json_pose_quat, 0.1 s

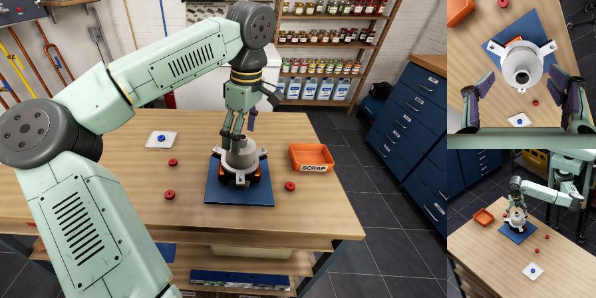R 634 -148 163, 0 0 -100, -71 71 0, 93. Base. Camera 239 -17 473, 75 -16 -65, -21 -98 0
{"arm": {"position": [0.634, -0.148, 0.163], "rotation": [0.000, -0.382, 0.924, -0.001], "gripper": 0.093}, "base": [0.000, 0.000, 0.000]}

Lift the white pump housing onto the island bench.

{"arm": {"position": [0.634, -0.148, 0.142], "rotation": [0.000, -0.378, 0.926, -0.001]}}
